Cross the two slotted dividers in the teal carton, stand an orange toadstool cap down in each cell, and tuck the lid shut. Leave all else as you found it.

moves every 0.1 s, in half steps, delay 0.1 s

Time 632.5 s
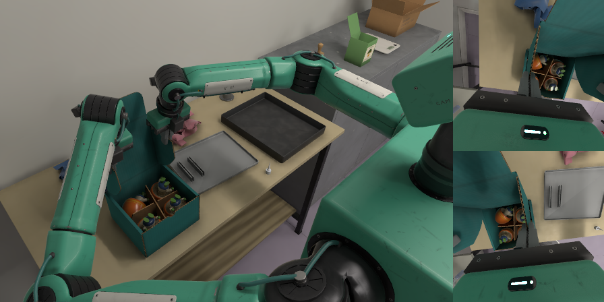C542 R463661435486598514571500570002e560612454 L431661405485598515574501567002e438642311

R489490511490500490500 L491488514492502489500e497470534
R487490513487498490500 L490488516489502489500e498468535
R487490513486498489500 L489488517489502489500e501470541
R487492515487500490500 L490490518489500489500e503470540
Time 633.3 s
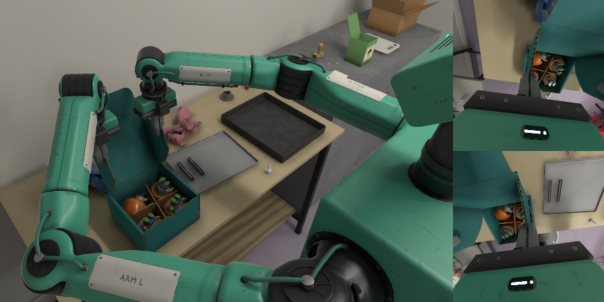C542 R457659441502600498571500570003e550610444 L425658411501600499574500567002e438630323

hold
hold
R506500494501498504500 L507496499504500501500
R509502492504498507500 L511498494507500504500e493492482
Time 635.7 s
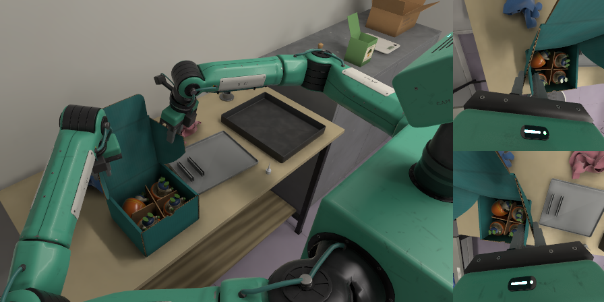C542 R468662440476597508544504590020e571614462 L426661400493597525592497538020e434632296

R511500523499470501500 L480496491501532499500
R511500523499470501503 L480498494503530500503
R507498518499476501500 L484498496503524500500
R504498513499484501500 L492498497501516499500
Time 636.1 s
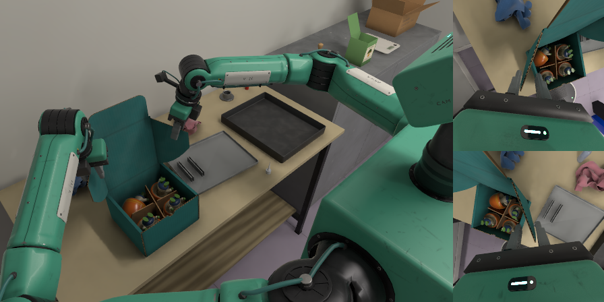C542 R470662445474596501524505597030e575615465 L422661399499596527598496517030e433631294

R504498507499492501500
R504498501 L501498499500502500500
hold
hold
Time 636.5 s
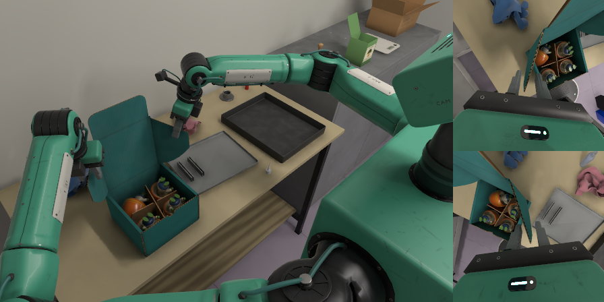C542 R470662446473596500520506598030e576616465 L421661399501596528599495514030e433631294

R503500500503496511500
R503502500506494520500
R503502500507496524500
R503500500506496525500
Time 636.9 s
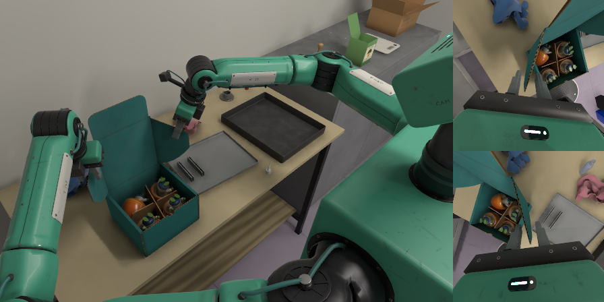C542 R470663445462592502516505599030e581618467 L421661399501596527599495514030e433631294

R503502500506494525500
R501502499506494523500
R501500499503496514500
hold
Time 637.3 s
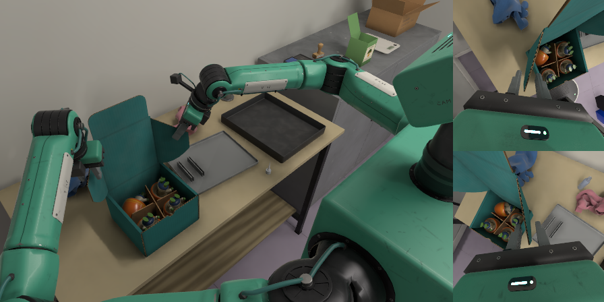C542 R469664445448585503512504599030e588622470 L421661399501596527599495514030e434631294

hold
R504498499500500500496
R504498499
R503498500500500500496
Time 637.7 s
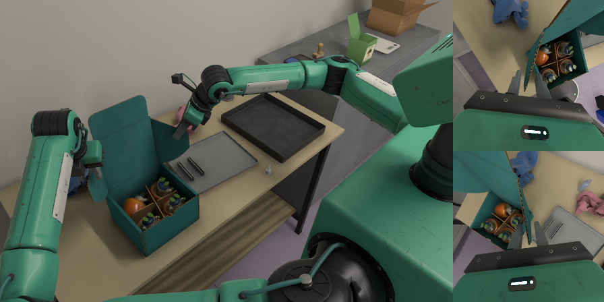C542 R470664445448585503512504599026e588622470 L421661399501596527599495514030e433631294

hold
R503498500500500500496
hold
R504498499500500500496
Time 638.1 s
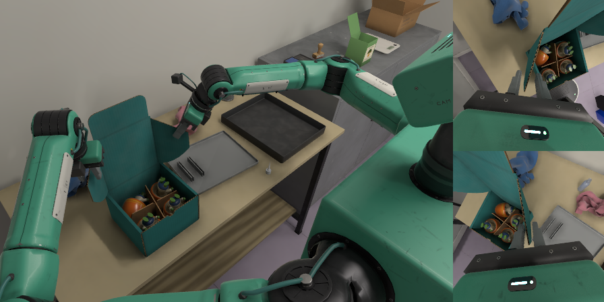C542 R469664445448585503512504599018e588622470 L421661399501596527599495514030e434631294

hold
R503498500499500501496
hold
R503498500500500500497
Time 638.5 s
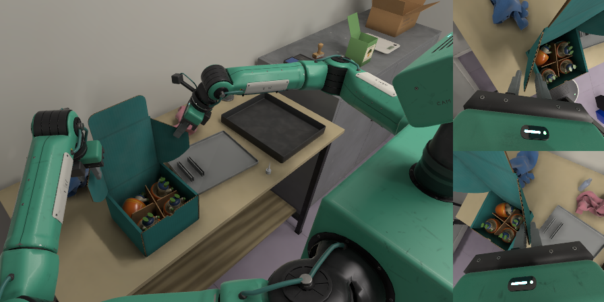C542 R469664445448585503512504599009e588622470 L421661399501596527599495514030e433631294

hold
R504498499500500500497
hold
R503498500
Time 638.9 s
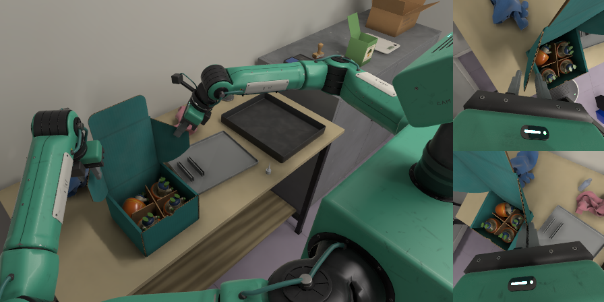C542 R470664445448585503512504599002e588622470 L421661399501596527599495514030e433631294

R503498500500500500506
L504494499
L504476493
L507458487500500500506
R500498503496500499500 L526464480499502501500
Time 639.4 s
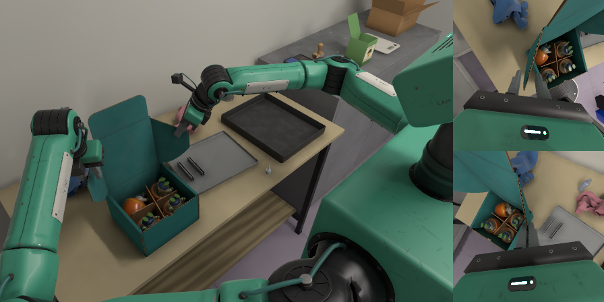C542 R469664445448585503512504599003e588622470 L421658398501596527599495514030e433630293

R497496506494500497500 L548484478496504504515
R493494510493502493500 L564522488493504504500
R490494513490502490500 L566556505493506504514
R487494515487500490500 L554580526491508506500
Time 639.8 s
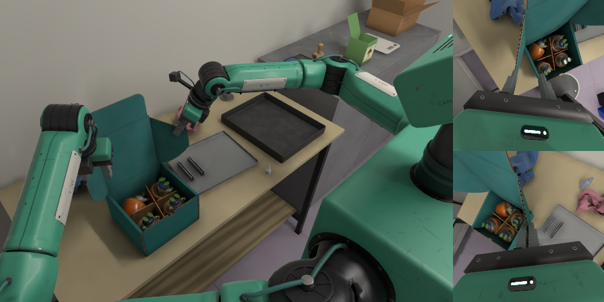C542 R468663447452588499512508599003e585621469 L432659395499597524599499511055e434631291

R487494516487500490500 L535590541490508507510
R487494516487500490500 L524594550491508506500
R487496513489500489500 L518592552491508506510
R487496513489502489500 L515590552493508507500
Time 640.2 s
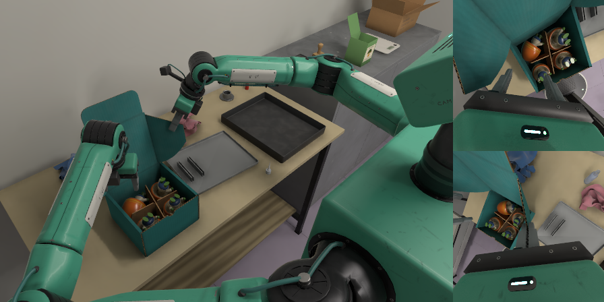C542 R465662450460591490513516598003e578620466 L438679404496598518600503505078e436639303

R487496513487502490500 L513584550494506506500
R489498514487500490500 L510550530
R489498514489500489500 L504514510
R487500513489500489500 L501498499501500501500
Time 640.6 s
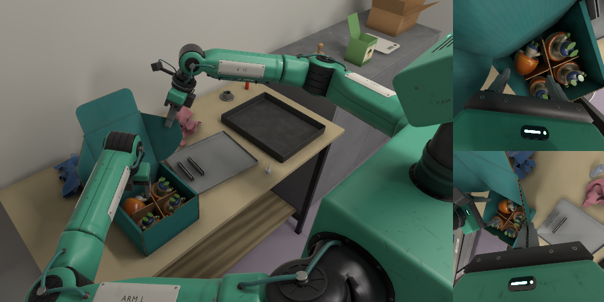C542 R462661454468593482515523596003e571619462 L441693412494599514600506501079e438644311

R487500510489502489500
R491500508490502493500
R494502506493500496500
hold
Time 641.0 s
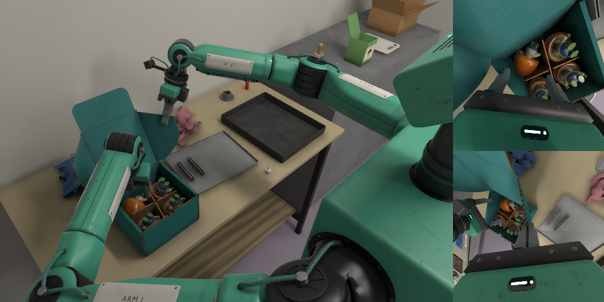C542 R459661456475594475517529594003e565618457 L441693412493599515600507501079e438644310

hold
R501500499
hold
hold
hold
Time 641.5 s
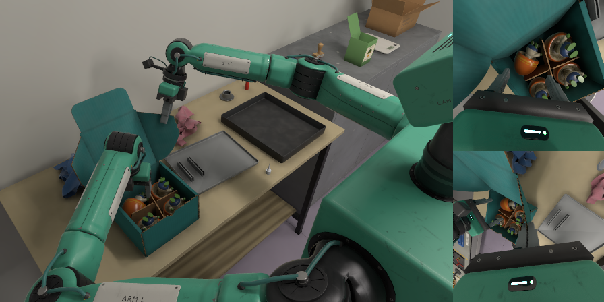C542 R459661457476594475517530594003e564618457 L441693412493599515600507501079e438644310

hold
L500498500
hold
L501498499
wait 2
L499506507500502500503
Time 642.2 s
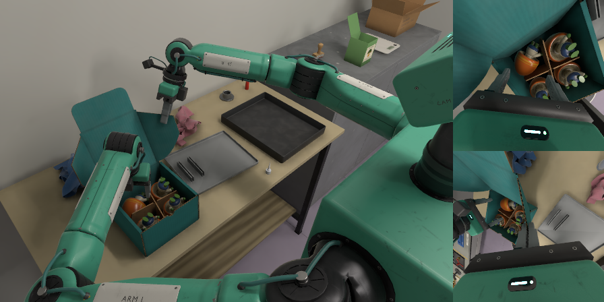C542 R459661457476594475517530594003e564618457 L440693412493599515600507501079e438644310

L497516514499504499500
L496520516
L496520513499502501500
L497520508
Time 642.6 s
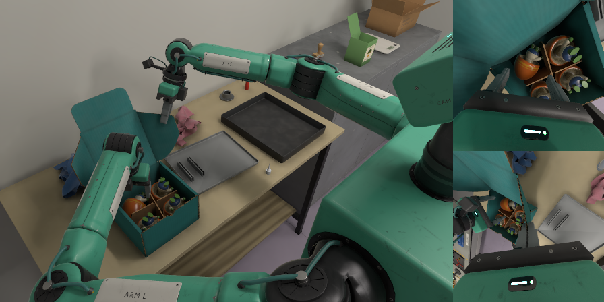C542 R459661457476594475517530594003e564618457 L439698415494599514600506499082e439645314

L501522507
L501522504
L501520501
L501510501
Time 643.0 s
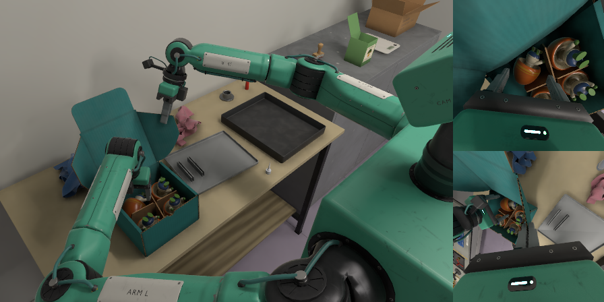C542 R459661457476594475517530594003e564618457 L439703416494599514600506499082e440647315

hold
L501498499
hold
L501500499
L501506501
L500512503
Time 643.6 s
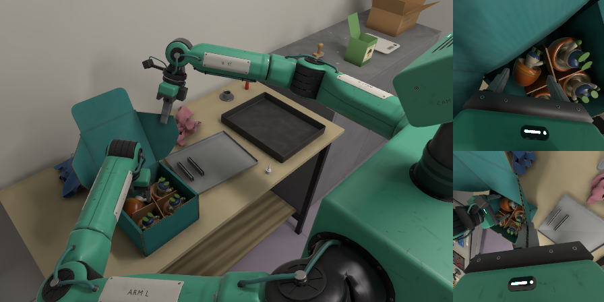C542 R459661457476594475517530594003e564618457 L439704417494599514600506499082e441648315

L500516503
L500516503
L500516503
L499514501
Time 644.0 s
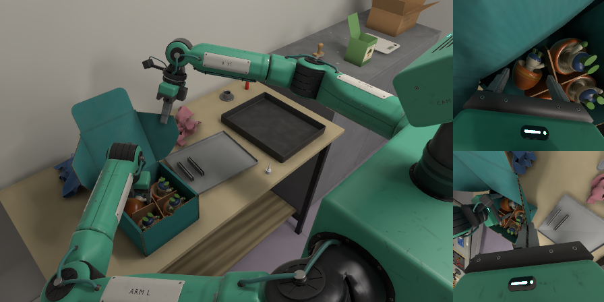C542 R459661457476594475517530594003e564618457 L438708417494599514600506499082e442649316

L500512500
L500510500
L500506500
hold
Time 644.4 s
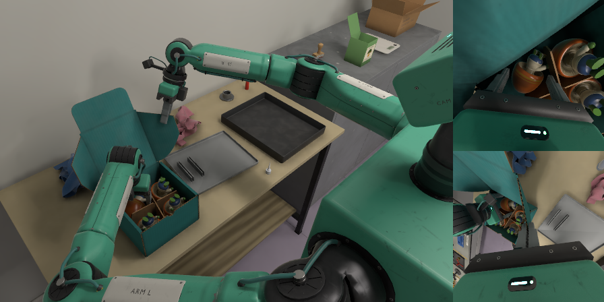C542 R459661457476594475517530594003e564618457 L438710417494599514600506499082e442650316

hold
L503504500
L501510501
L500512500
L501510499
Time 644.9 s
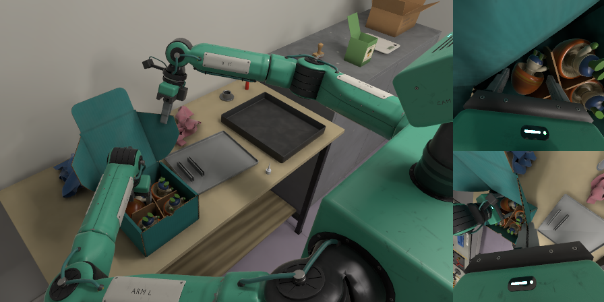C542 R459661457476594475517530594003e564618457 L438712418494599514600506499082e442651316

L501512499
L501510499
hold
hold
